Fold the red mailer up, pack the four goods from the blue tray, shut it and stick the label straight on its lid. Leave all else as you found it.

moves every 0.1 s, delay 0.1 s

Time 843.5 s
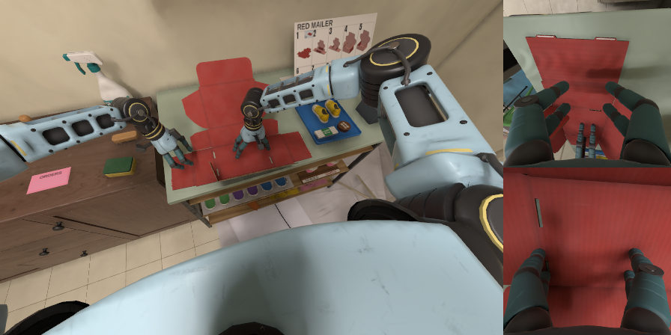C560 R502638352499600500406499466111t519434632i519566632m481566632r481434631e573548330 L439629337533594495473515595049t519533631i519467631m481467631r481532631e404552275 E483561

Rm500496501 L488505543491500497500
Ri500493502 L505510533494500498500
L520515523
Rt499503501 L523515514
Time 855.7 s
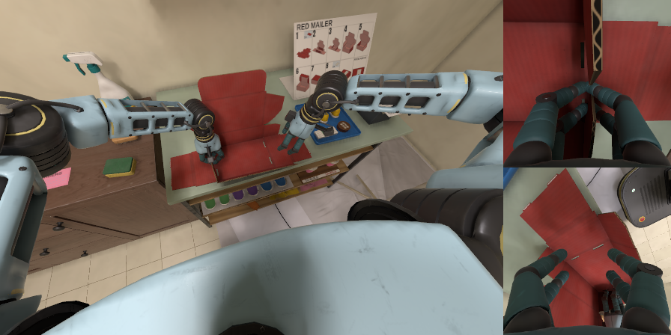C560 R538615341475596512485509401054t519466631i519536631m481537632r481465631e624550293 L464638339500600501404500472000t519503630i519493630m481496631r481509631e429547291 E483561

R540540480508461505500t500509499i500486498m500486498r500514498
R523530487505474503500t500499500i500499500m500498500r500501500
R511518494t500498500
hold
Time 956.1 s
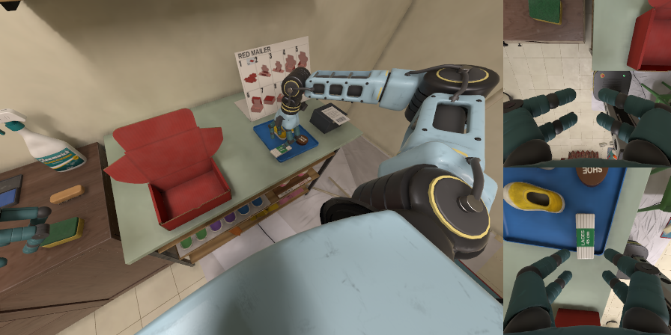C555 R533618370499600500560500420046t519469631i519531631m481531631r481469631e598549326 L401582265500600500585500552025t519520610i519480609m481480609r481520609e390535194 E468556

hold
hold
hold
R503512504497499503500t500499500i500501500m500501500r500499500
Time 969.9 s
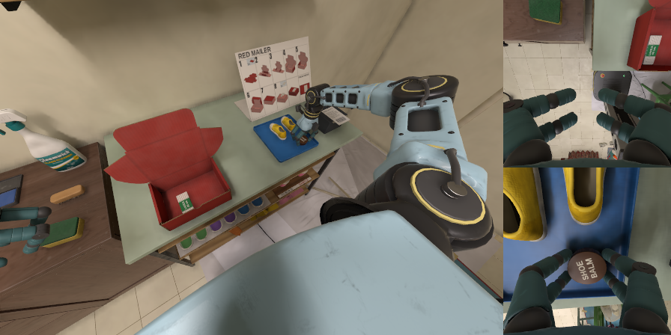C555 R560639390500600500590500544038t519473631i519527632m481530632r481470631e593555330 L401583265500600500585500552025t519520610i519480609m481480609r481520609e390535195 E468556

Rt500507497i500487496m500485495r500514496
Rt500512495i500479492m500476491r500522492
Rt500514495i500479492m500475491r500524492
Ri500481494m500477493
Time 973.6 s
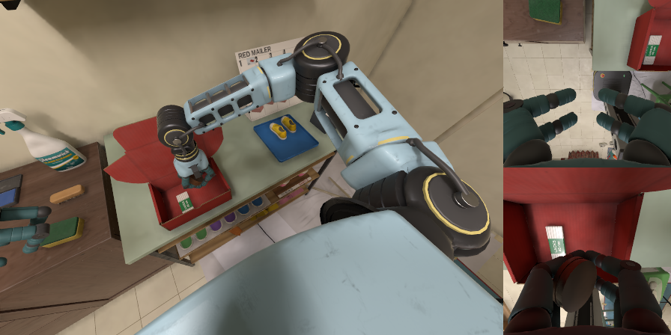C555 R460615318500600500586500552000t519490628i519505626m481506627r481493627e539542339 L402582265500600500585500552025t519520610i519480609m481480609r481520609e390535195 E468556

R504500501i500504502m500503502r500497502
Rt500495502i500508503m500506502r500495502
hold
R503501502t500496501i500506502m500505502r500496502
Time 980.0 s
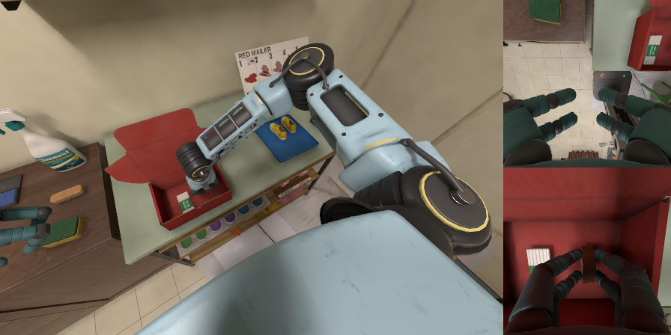C555 R459633324487597522586500552013t519486631i519516632m481515631r481485631e536546339 L402583265500600500585500552025t519520610i519480609m481480609r481520609e390535195 E468556

Rt500506497i500490496m500491496r500509496
Rt500509496i500485494m500486494r500514494
R502501502i500485494r500514494
hold
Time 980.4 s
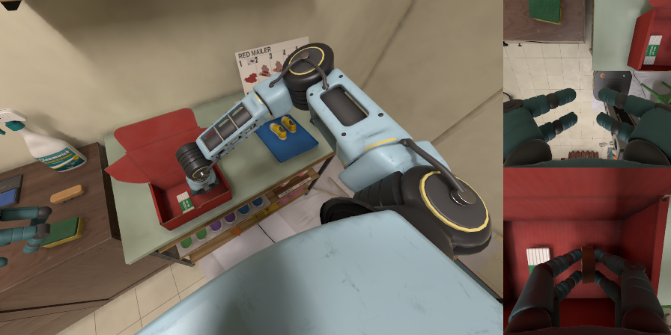C555 R459633324487597522586500552011t519487631i519515631m481514631r481486631e536546339 L402583265500600500585500552025t519520610i519480609m481480609r481520609e390535195 E468556

Ri500486494
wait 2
R497499496499500499500
R492497491497500498500
R484496484495500497500
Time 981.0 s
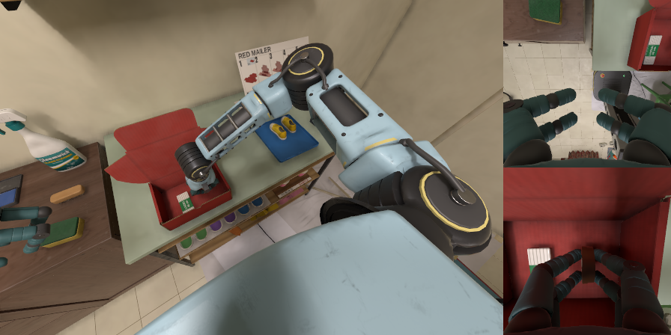C555 R458633323488597521586499551011t519487631i519514631m481514631r481486631e535546338 L402583265500600500585500552025t519520610i519480609m481480609r481520609e390535195 E468556

R480498480493500496500
R479499480493500497500
R482500482494500497500
R488503487
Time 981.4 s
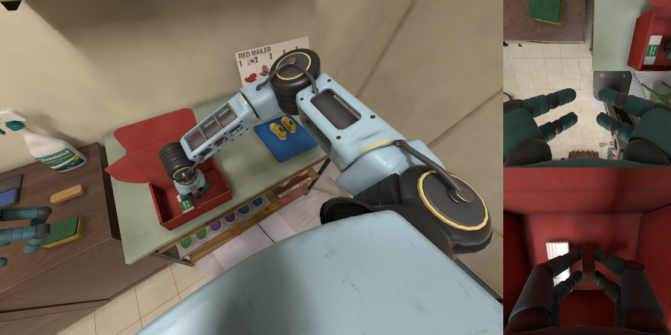C555 R452632316492599514586500551011t519487631i519514631m481514631r481486631e528548336 L402583265500600500585500552025t519520610i519480609m481480609r481520609e390535195 E468556

R494505493498500501500
R501505499495500507500
R506504504492500514500
R510502506489500519500
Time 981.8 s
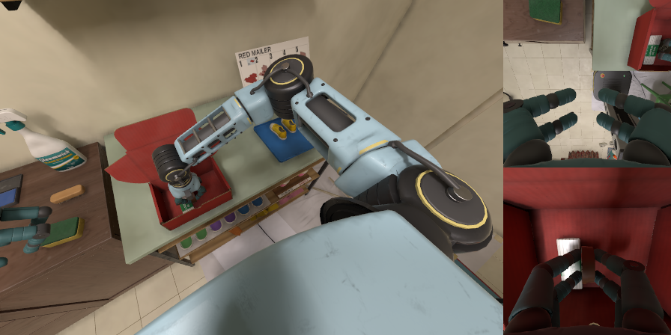C555 R450633315488599509586506551011t519487631i519514631m481514631r481486631e530550337 L402583265500600500585500552025t519520610i519480609m481480609r481520609e391535195 E468556

R511502507488500521500
R511501507488500521500
R511502506488500520500
R510502506489499518500
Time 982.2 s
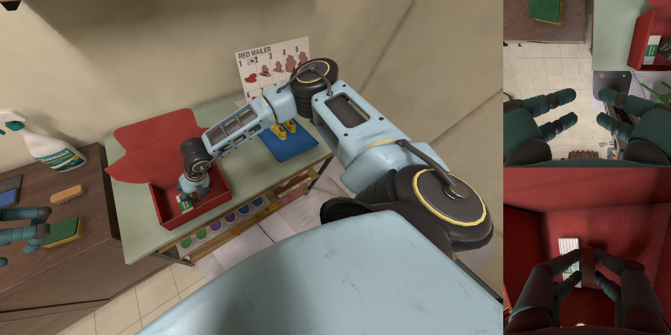C555 R452633316466594496581531549011t519487631i519514631m481514631r481486631e545554341 L402583265500600500585500552025t519520610i519480609m481480609r481520609e390535195 E468556

R509503505491500516500t500507497i500490496m500491496r500510496
R507502504494500511500t500502499i500497499m500497499r500503499
Rt500499500i500501500m500501500r500499500
Rt500497500i500503500m500503500r500497500
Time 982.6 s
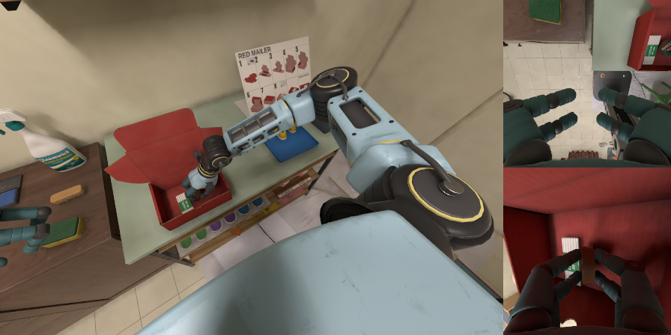C555 R453633317453588489576546546013t519486631i519515631m481515631r481485631e554557341 L401583265500600500585500552025t519520610i519480609m481480609r481520609e390535195 E468556

Rt500495500i500504500m500504500r500495500
hold
Rm500503500
R502502501t500498500
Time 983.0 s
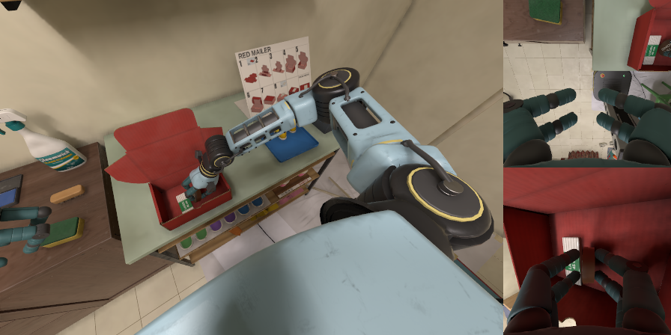C555 R453633317453587488576547546021t519482631i519519631m481518631r481481631e555558341 L402583265500600500585500552025t519520610i519480609m481480609r481520609e390535195 E468556

Rt500493500i500506500m500507500r500494500
Rt500493500i500507500m500507500r500493500
Ri500506500
hold
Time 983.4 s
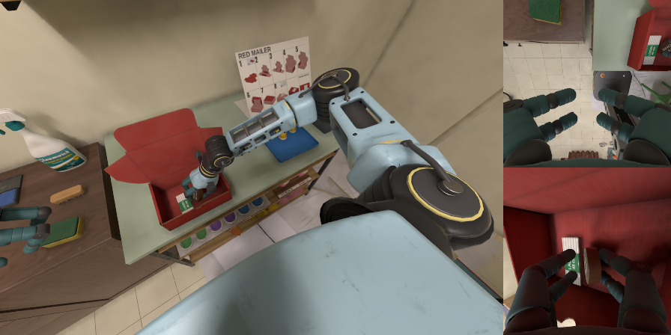C555 R453633317453588488576547546033t519475631i519525631m481525631r481475631e555558341 L402583265500600500585500552025t519520610i519480609m481480609r481520609e390535195 E468556

Rt500494500i500506500m500506500r500494500
Rt500493500i500506500m500507500r500494500
R503501502r500494500
R504501502t500492500i500508500m500508500r500492500
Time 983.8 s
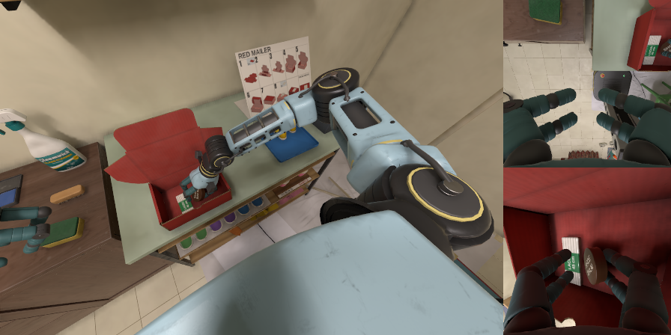C555 R453633317453588488576547546045t519469631i519530631m481531631r481470631e555558341 L402583265500600500585500552025t519520610i519480609m481480609r481520609e390535195 E468556

R505501503t500495500i500506500
R507501504t500492500i500509500m500509500r500491500
R508501504t500495500i500506500m500505500r500494500
R509500505t500495500i500506500m500506500r500494500
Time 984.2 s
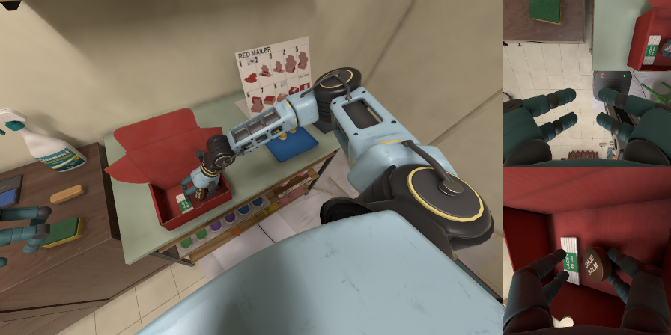C555 R455633317453588489576547546061t519461631i519539631m481539631r481461631e556558341 L402583265500600500585500552025t519520610i519480609m481480609r481520609e390535195 E468556

R510500505e481493500
R508500505
Rm500501500
hold
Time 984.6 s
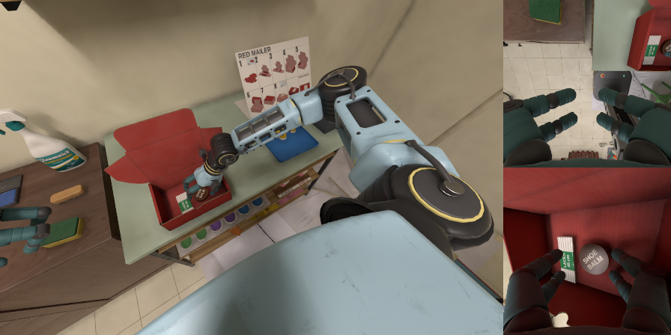C555 R457633319453587489576547546067t519459631i519542631m481542631r481458631e558557341 L401583265500600500585500552025t519520610i519480609m481480609r481520609e390535195 E468556

hold
hold
R501494500502499494500t500505500i500495500m500495500r500505500
R500487499505499488500
R498480498507499482500m500495500r500505500
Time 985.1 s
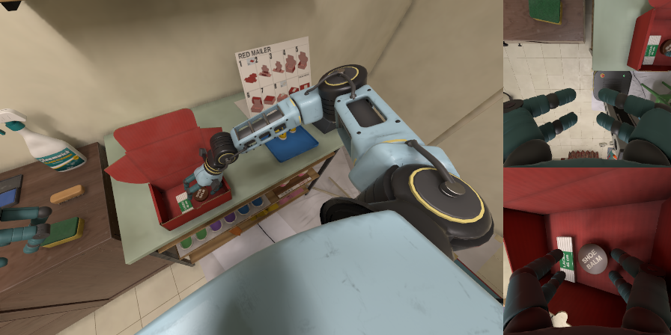C555 R457631318457590490578543547061t519462631i519539631m481539631r481461631e556555342 L401583265500600500585500552025t519520610i519480609m481480609r481520609e390535195 E468556

R499476498508499481500t500503500i500496500m500496500r500504500
R503465498506499485500t500507500i500490499m500489499r500511499
R512456500t500501500i500499500m500499500r500501500
R532456510t500499500
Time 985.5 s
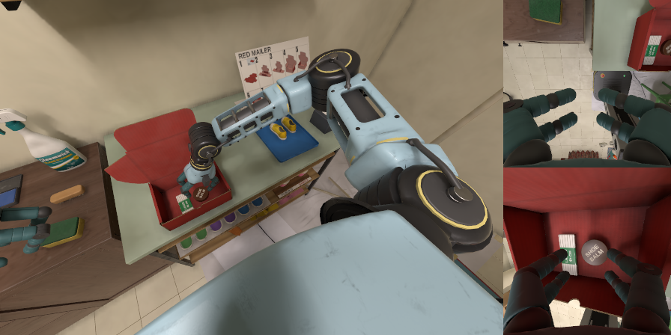C555 R457621318473596496583526550049t519467631i519532631m481532631r481468631e550547341 L402583265500600500585500552025t519520610i519480609m481480609r481520609e391535195 E468556

R552463521e527476498
R569476532501500498500
R577486539502500497500t500498500i500503500m500503500r500497500
R580495543503500495500i500502500
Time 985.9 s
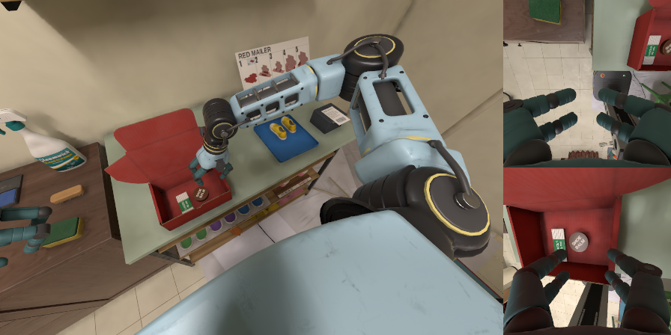C555 R474611325474597497583524550055t519464631i519536631m481536631r481464631e569543340 L402583265500600500585500552025t519520610i519480609m481480609r481520609e390535195 E468556

R579499547503500495500
R576502552503500494500
R572504557503500494500e528498486
R564506564503501494500
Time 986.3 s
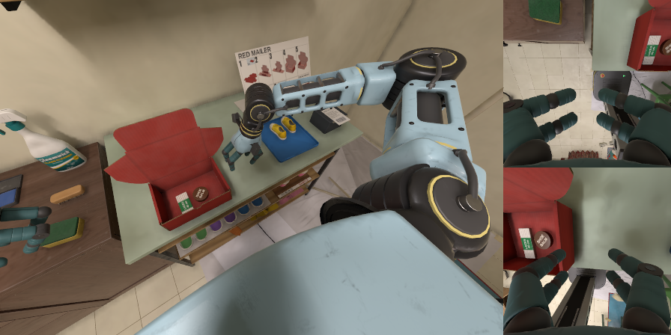C555 R497611340479598501584518551058t519463631i519537631m481537631r481462631e590546332 L401583265500600500585500552025t519520610i519480609m481480609r481520609e390535195 E468556

R557508570504501494500
R550509576504500495500
R546511579504500495500
R543511581504500495500
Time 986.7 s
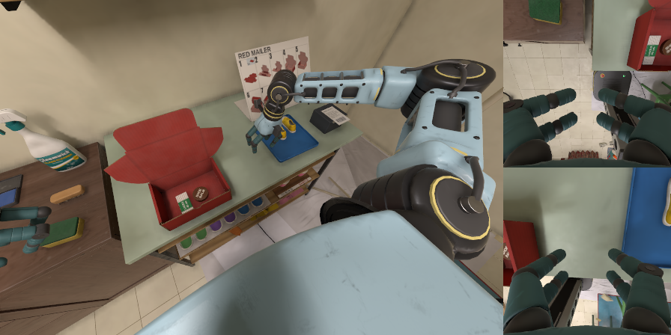C555 R513613362484599505585512551058t519463631i519537631m481538631r481462631e596547328 L401583265500600500585500552025t519520610i519480609m481480609r481520609e390535195 E468556

R542511581504500494500
R541511581505500494500
R540510579505501495500e466494520
R536510572504501496500e464493519
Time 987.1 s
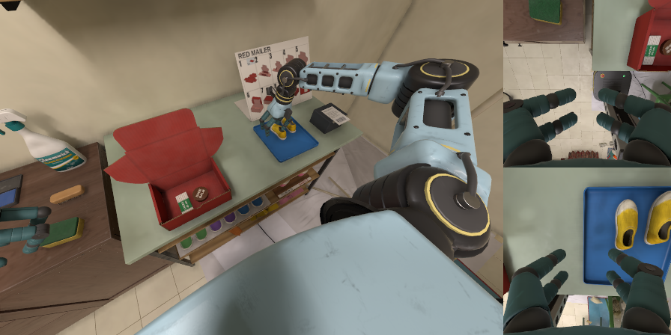C555 R526616387489599508586505551058t519463631i519537631m481538631r481462631e590548332 L401583265500600500585500552025t519520610i519480609m481480609r481520609e390535194 E468556

R530509560504501496500
R520507541
R511504523
hold
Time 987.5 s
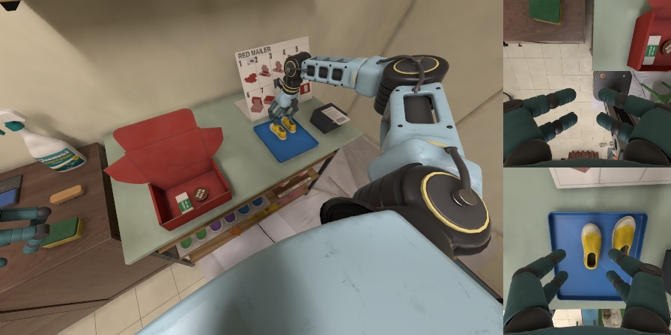C555 R533617402493599511586501551058t519463631i519537631m481538631r481462631e583549335 L401583265500600500585500552025t519520610i519480609m481480609r481520609e390535194 E468556

hold
hold
hold
hold
hold
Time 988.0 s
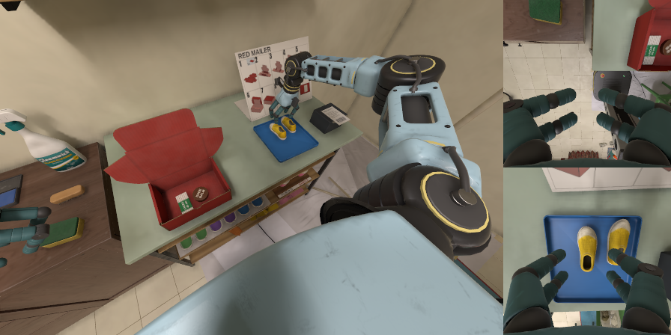C555 R534617403493599512586500551058t519463631i519537631m481538631r481462631e583549335 L401583265500600500585500552025t519520610i519480609m481480609r481520609e390535194 E468556

R500503501
R499503501
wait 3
R500516499499503501500m500499500r500501500
R501530497499505501500
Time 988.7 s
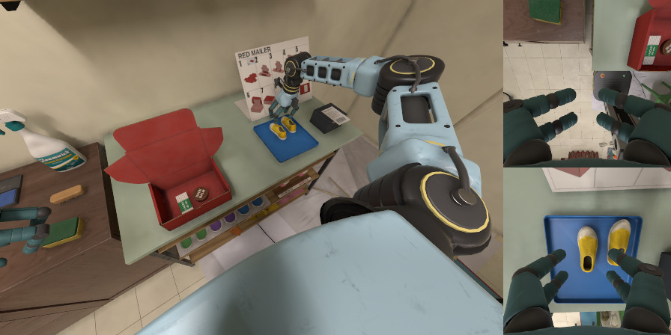C555 R533618403493599512586500551058t519463631i519537631m481538631r481462631e583549336 L401583265500600500585500552025t519520610i519480609m481480609r481520609e390535194 E468556

R501543496499506501500
R500546498
R500539500
R499528500500501500500
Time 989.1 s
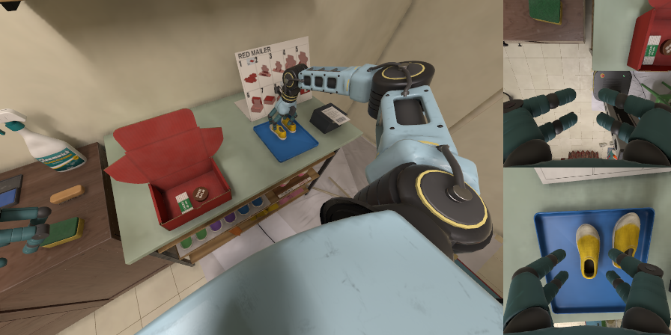C555 R533629401494599512589500546058t519463631i519537631m481537631r481463631e581553336 L401583265500600500585500552025t519520610i519480609m481480609r481520609e390535194 E468556

R496516499
R493510497
R496512499
R500518502
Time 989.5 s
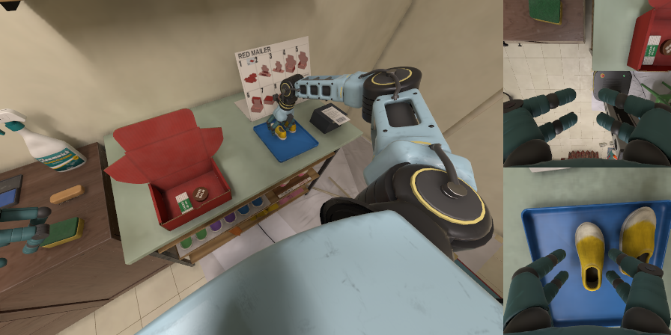C555 R532634401494599512589500545058t519463631i519537631m481537631r481463631e580555337 L401583265500600500585500552025t519520610i519480609m481480609r481520609e390535194 E468556

R503517503
R503513503
hold
hold
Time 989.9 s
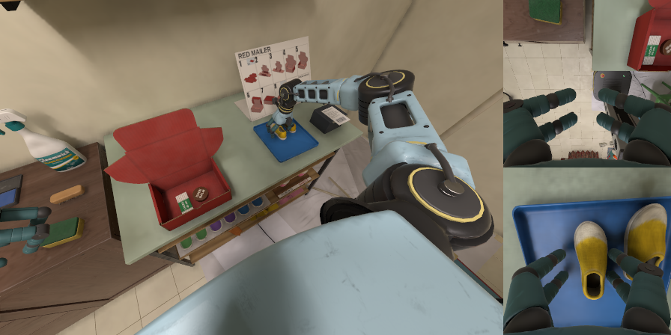C555 R533638401494599512589500545058t519463631i519537631m481537631r481463631e579557337 L401583265500600500585500552025t519520610i519480609m481480609r481520609e390535194 E468556

hold
Rt500506500i500494500m500494500r500506500
Rt500512500i500488500m500488500r500512500
Rt500512500i500488500m500488500r500512500
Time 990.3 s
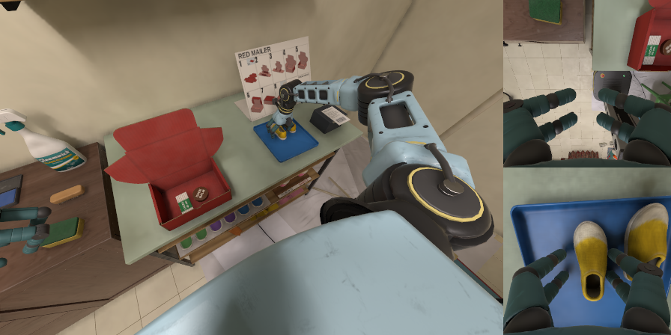C555 R533638401494599512589500545049t519468631i519533631m481533631r481467631e579557337 L401583265500600500585500552025t519520610i519480609m481480609r481520609e390535194 E468556

Rt500512500i500488500m500488500r500512500
Rt500501500i500497500m500498500r500502500
Rt500507498i500489497m500491498r500508498
Rt500513495i500479493m500481493r500516494
Rt500518494i500473490m500475490r500523491
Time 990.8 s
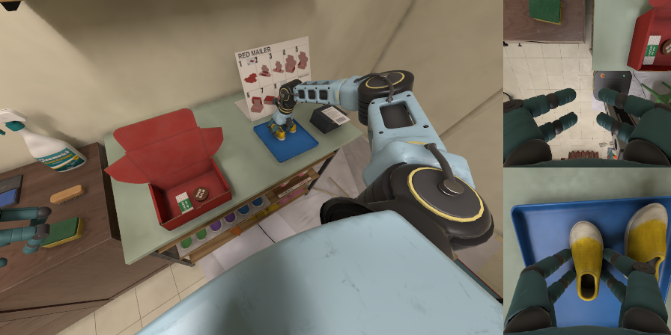C555 R533638401494599512589500545037t519473630i519527631m481525631r481476630e579557337 L401583265500600500585500552025t519520610i519480609m481480609r481520609e390535195 E468556

Rm500476491r500521492
Ri500475491m500477492
R500502502
R500497502
R500489502
R500475501
R500465501
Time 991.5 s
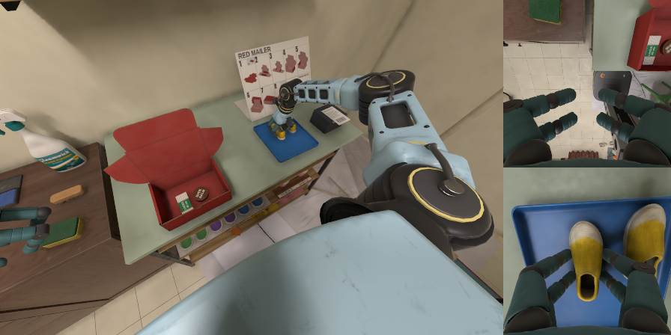C555 R533636401494599512589500545037t519473630i519527631m481525631r481477630e580555337 L401583265500600500585500552025t519520610i519480609m481480609r481520609e390535194 E468556

R500469501
hold
hold
hold
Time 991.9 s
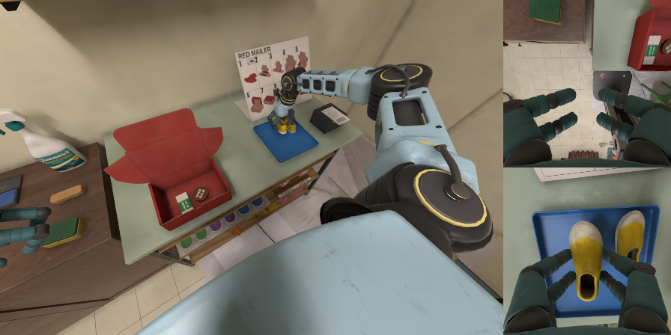C555 R533627401494599513589500545037t519473630i519527631m481525631r481477630e582552336 L401583265500600500585500552025t519520610i519480609m481480609r481520609e390535195 E468556

hold
R500502501
R500498501
R500482501
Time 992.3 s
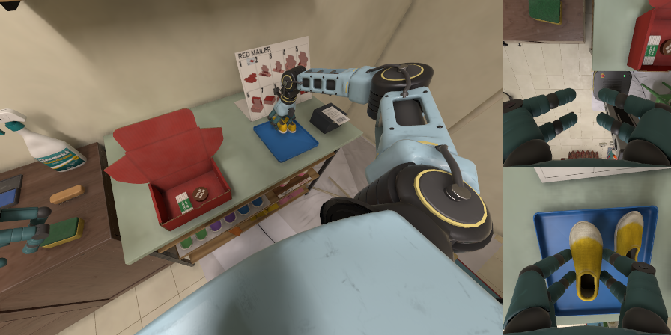C555 R533627401494599512589500545037t519473630i519527631m481525631r481477630e582552336 L401583265500600500585500552025t519520610i519480609m481480609r481520609e390535194 E468556

R499464497
R491454481e508472495
R482454461e513473492
R472467442499499501500
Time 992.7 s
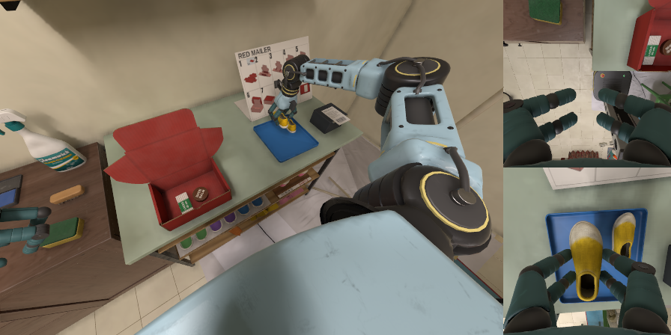C555 R530615396494599513589500545037t519473630i519527631m481525631r481477630e587547333 L401583265500600500585500552025t519520610i519480609m481480609r481520609e390535194 E468556

R465481429
R462492422499498500500
R461498420499498500500
R461500419499498500500
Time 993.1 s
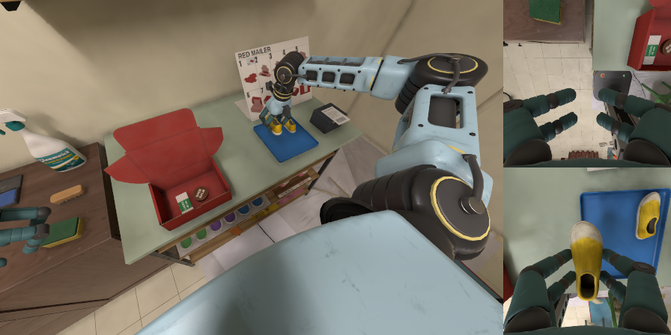C555 R519609374494599513589499546036t519474630i519526631m481525631r481477630e593546330 L401583265500600500585500552025t519520610i519480609m481480609r481520609e390535195 E468556

R460500419499498501500e473483514
R456500421
R451501424498498501500
R444501432
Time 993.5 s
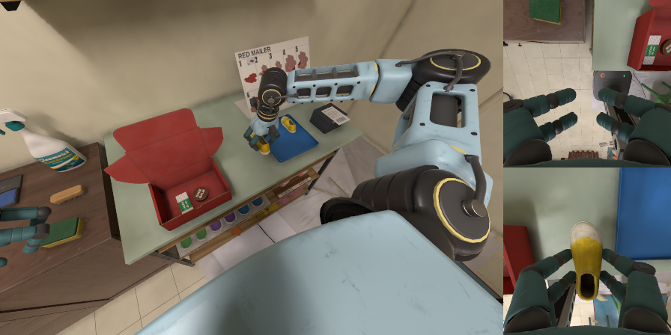C555 R505609349493599513588500548036t519474630i519526631m481525631r481477630e590543332 L401583265500600500585500552025t519520610i519480609m481480609r481520609e390535195 E468556

R437502439498498500500
R430502445499498500500e393477526
R426503449499498501500e385481517
R423505452500498501500e380485506
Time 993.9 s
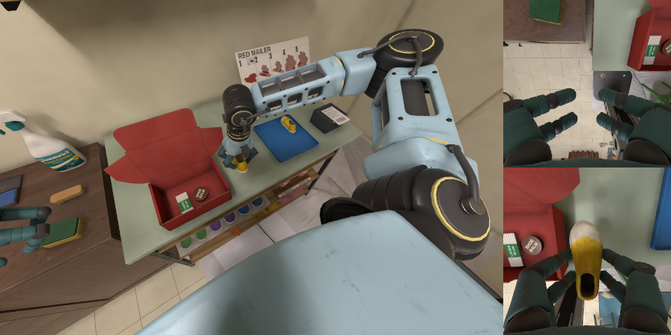C555 R484609331494599512587499549036t519474630i519526631m481525631r481477630e568539339 L401583265500600500585500552025t519520610i519480609m481480609r481520609e390535195 E468556

R421507454499498501500
R420509456
R422509458500498502500
R430509462
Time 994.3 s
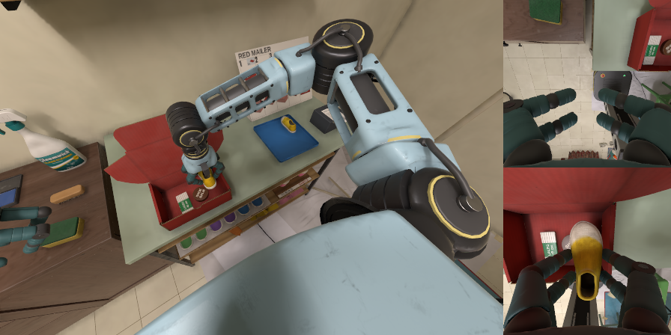C555 R459611318494599512586499551036t519474630i519526631m481525631r481477630e540538339 L402583265500600500585500552025t519520610i519480609m481480609r481520609e390535195 E468556

R442508468
R463506478
R481504488
hold
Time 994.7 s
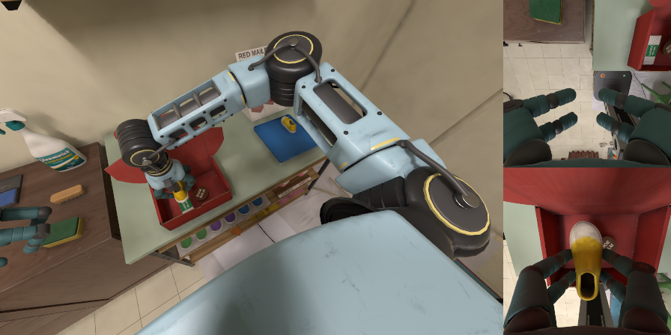C555 R444613310493599512586500551036t519474630i519526631m481525631r481477630e525541334 L402583265500600500585500552025t519520610i519480609m481480609r481520609e391534195 E468556

hold
hold
hold
R502513501r500519494
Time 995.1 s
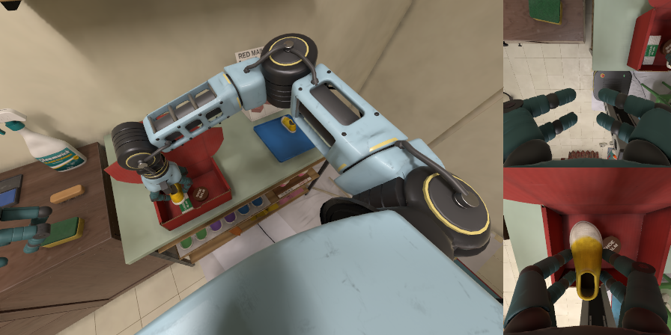C555 R443613309492599512586500552036t519474630i519526631m481525631r481477630e524541333 L402583265500600500585500552025t519520610i519480609m481480609r481520609e390535195 E468556

R502526502t500515496m500478493
R502540503i500477492m500479493r500518494
R502548504
R501547503
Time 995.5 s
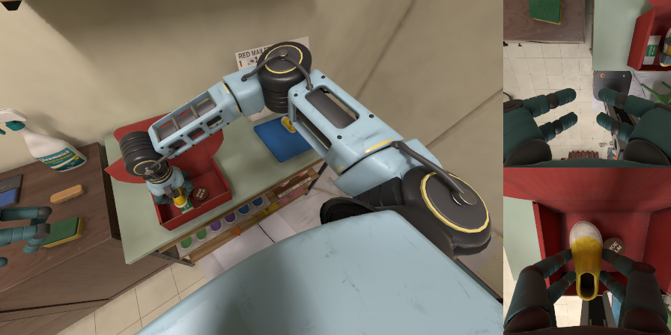C555 R443622310493599512586500552036t519474630i519526631m481525631r481476630e522545333 L402583265500600500585500552025t519520610i519480609m481480609r481520609e390535195 E468556

R502542502t500514496i500478492m500480493r500518494
R503532501
R503523500r500517494
R503514501
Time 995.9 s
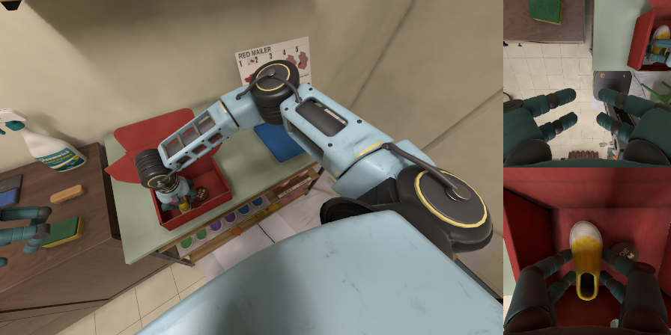C555 R443633310493599512586500551036t519474630i519526631m481525631r481476630e520551332 L402583265500600500585500552025t519520610i519480609m481480609r481520609e390535195 E468556

Rt500511497i500483495m500485495r500513496
Rt500504499i500494499m500495499r500505499
Rt500499500i500501500m500501500r500499500
Rt500497500i500503500m500503500r500497500
Rt500495500i500505500m500505500r500495500
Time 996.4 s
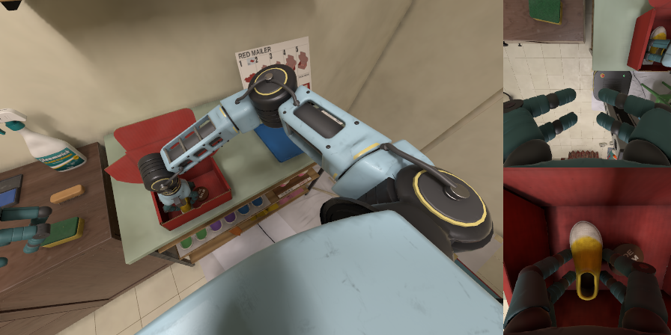C555 R443635310492599512586501552039t519473630i519528631m481526631r481475630e520552332 L402583265500600500585500552025t519520610i519480609m481480609r481520609e390535195 E468556

Rt500489501i500511500m500512500r500487500
Rt500491501i500509500m500510500r500489500
Ri500506500
Rt500499500
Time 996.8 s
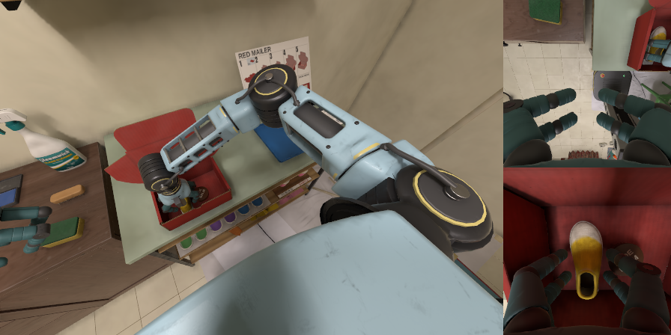C555 R443635310492599512586501552057t519463631i519536631m481536631r481465631e520552332 L402583265500600500585500552025t519520610i519480609m481480609r481520609e390535195 E468556

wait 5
R503501501
hold
R504500501
hold
hold
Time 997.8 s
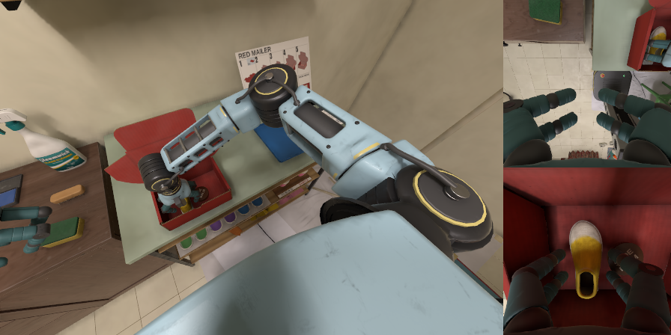C555 R443635310492599512586501552058t519463631i519537631m481537631r481463630e520552332 L402583265500600500585500552025t519520610i519480609m481480609r481520609e390535195 E468556

hold
R502491502
R502479501
R503462500
R508450500e489471491
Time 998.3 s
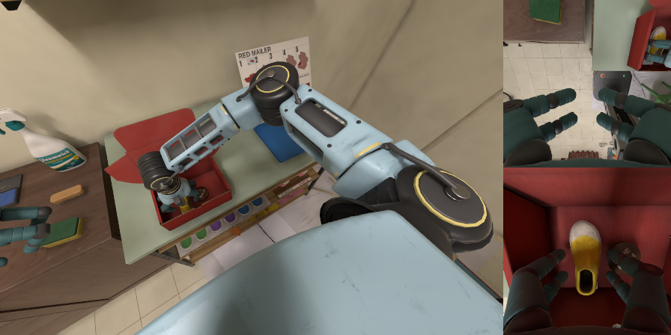C555 R443631310492599512586501552058t519463631i519537631m481537631r481463630e521549333 L402583265500600500585500552025t519520610i519480609m481480609r481520609e390535195 E468556

R525447508
R545451520
R564465532500500499500
R577479540
